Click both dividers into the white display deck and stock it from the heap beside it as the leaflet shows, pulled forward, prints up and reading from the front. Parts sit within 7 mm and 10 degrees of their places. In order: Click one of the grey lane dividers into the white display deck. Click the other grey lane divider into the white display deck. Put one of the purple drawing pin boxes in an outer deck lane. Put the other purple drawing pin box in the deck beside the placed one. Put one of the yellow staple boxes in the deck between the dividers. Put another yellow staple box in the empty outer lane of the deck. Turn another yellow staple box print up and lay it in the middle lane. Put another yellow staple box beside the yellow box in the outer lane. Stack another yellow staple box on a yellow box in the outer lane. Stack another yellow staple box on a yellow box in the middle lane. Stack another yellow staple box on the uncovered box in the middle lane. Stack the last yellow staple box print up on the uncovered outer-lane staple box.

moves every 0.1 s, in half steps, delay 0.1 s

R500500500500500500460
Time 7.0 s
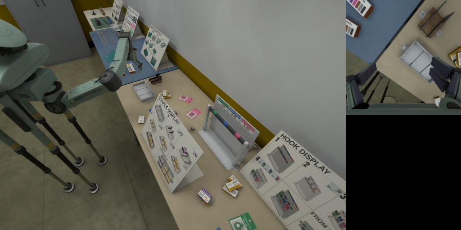C547 R421672530502600505593500463120e411637441

R513502504503506497460
R533506509507516491460
R560512517512528487460
R585516523515538483460
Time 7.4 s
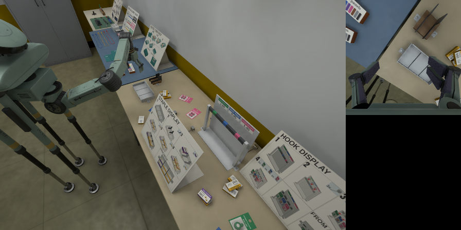C547 R428674532508599509588497453102e411637441

R602518528517548482460
R612520531519552483460
R612520529519552484460
R605518527516548488460
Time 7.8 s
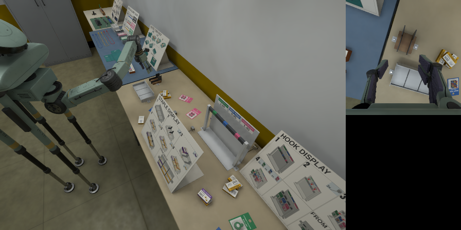C547 R451678539523596515565496424065e411639445

R585514523512540493461
R562510517510528494500
R539506511505518495500
hold
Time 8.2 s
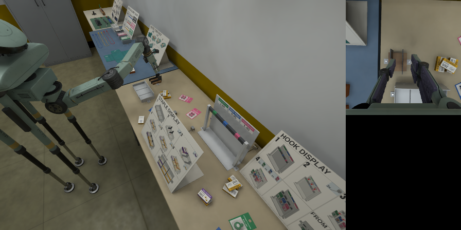C547 R465680542530594516547500412029e410641452

hold
hold
R502504501
R502518501
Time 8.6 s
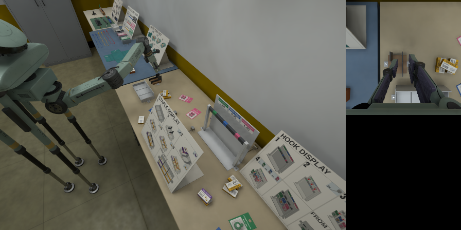C547 R465680543530594516546500411026e410641452

R499536502
R499556502
R501568504
R499570502
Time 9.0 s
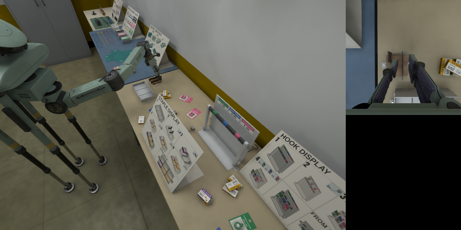C547 R465689543530594515546500411026e411644451

R499562502500498500500
R500550500
R500536500
R500520500
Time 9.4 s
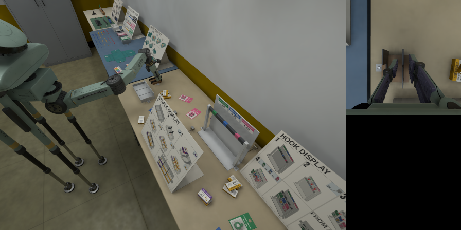C547 R465702543530594516547500412026e413651450

R500506500
hold
R500500500500500500474
hold
hold
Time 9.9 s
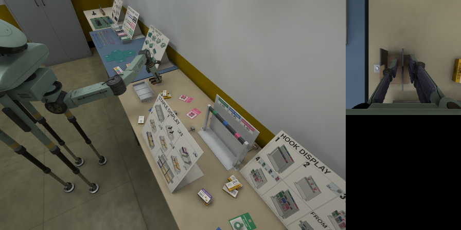C547 R465703543530594516547500412023e413651450

hold
hold
hold
hold
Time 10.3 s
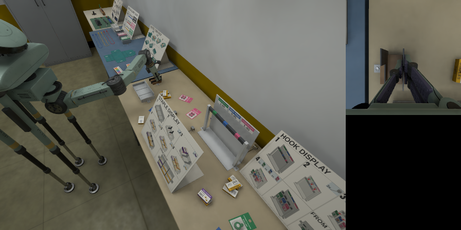C547 R465703544530594516547500412003e413651450

hold
hold
hold
R501478498
R499454498
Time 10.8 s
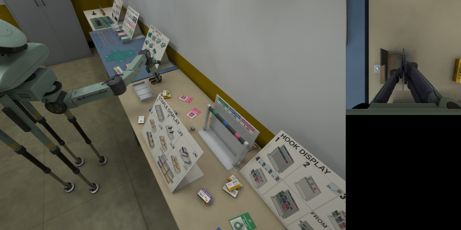C547 R465703544530594516547500412002e413651450

R493426488
R485418471502500501500
R469438440
R452470410502500501500e504484387
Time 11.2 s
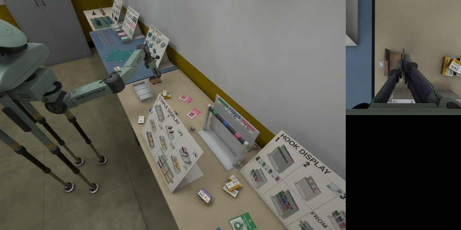C547 R463687539531594517547501412002e413643442

R444492395502500501500
R442500388
R441506390
R442516395497500503500
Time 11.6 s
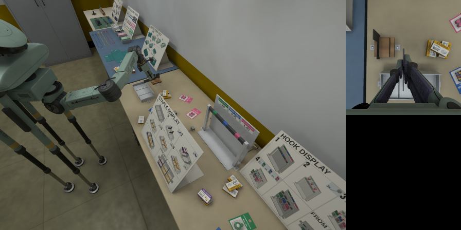C547 R453685520532593518547501412002e413642422

R456536417495500503500
R473552447
R488554476
R498544493
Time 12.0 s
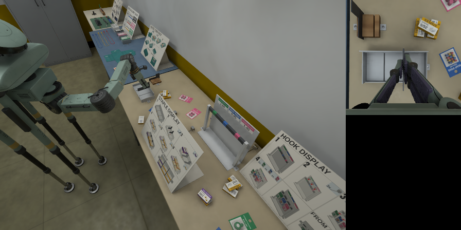C547 R444693502531594516547500412002e409644403

R500526500
R501508502
hold
hold
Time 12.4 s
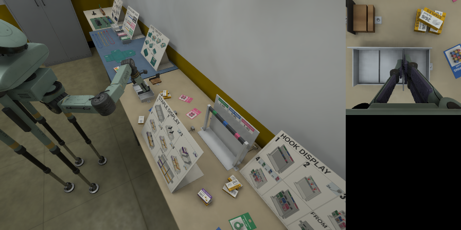C547 R444698501531594516547500412002e410646403

R503500503
R507502504499500502500
R505508504
R502514501
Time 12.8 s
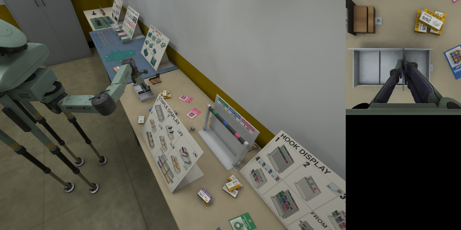C547 R445698502530594516547500412002e410646404

R502516501
R500518500
R500518500
R500518500
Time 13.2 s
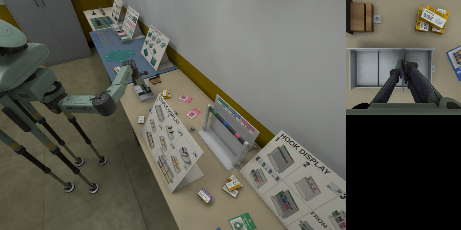C547 R445701502530594516547500412002e410648403

R500518500
R500516500
R500518500
R500516500
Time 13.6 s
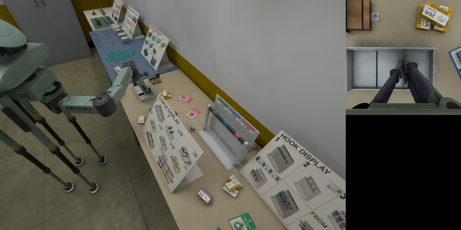C547 R445703502530594516547500412002e410648403

R500504500
R500496500
R500494500
hold
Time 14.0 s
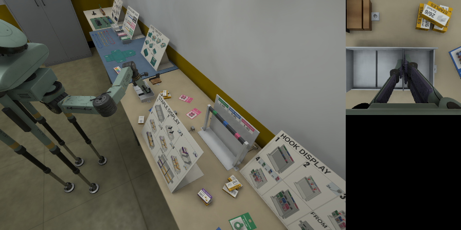C547 R445703502530594516547500412002e410648403

hold
R500496500500500500518
R500500500
R500502500
hold
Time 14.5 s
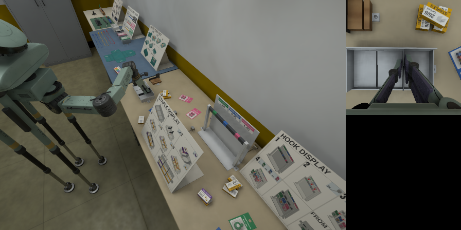C547 R445703502530594516547500412014e410648403

hold
hold
R500480500
R499458502
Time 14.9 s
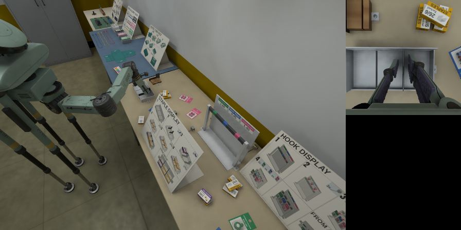C547 R445703502530594516547500412024e410648403

R502434509e499476512
R506422522500500500503
R518436557502500501500
R529464591504500501500
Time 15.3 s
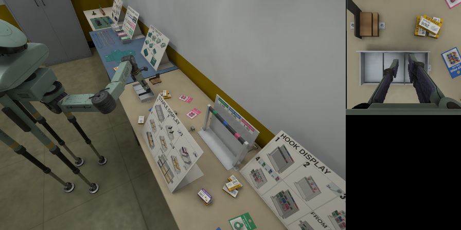C547 R446690504530594516547500412024e410643406

R533488607504500501500
R535494613
R534502611
R534506611
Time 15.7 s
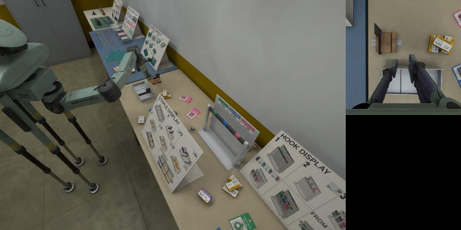C547 R452685528529594518547503412027e413642433

R533510605499500498500
R529512591497500497500
R522510570
R515508550499500498500
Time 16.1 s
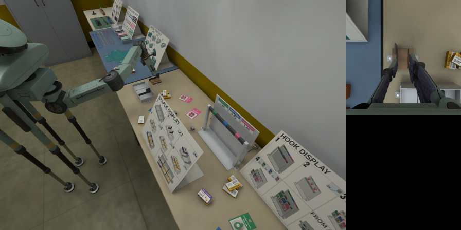C547 R458687549529594516547501412027e410644457

R510506525
hold
hold
hold
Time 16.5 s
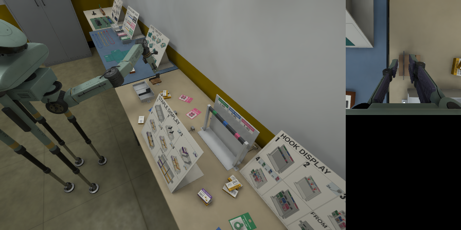C547 R460688554529594516547500412027e409645461

R501516498501502498500
R501536498
R502552501
R502556501
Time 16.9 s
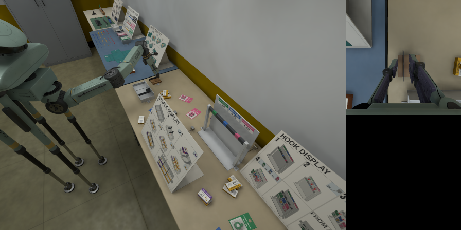C547 R460693553530594516546500411027e410647460

R500552500
R500538500501500498500
R498520499
hold
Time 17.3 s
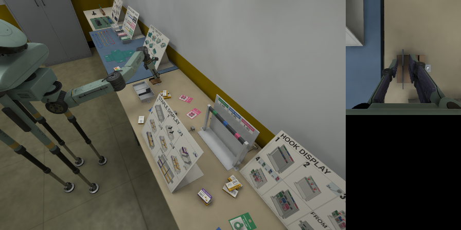C547 R460703553531594516546500411027e411651458

hold
R502500501500500500473
hold
hold
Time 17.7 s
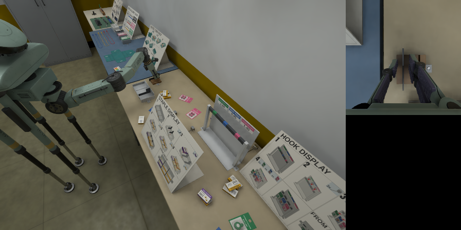C547 R460703553531594516546500411023e411651458

hold
hold
hold
hold
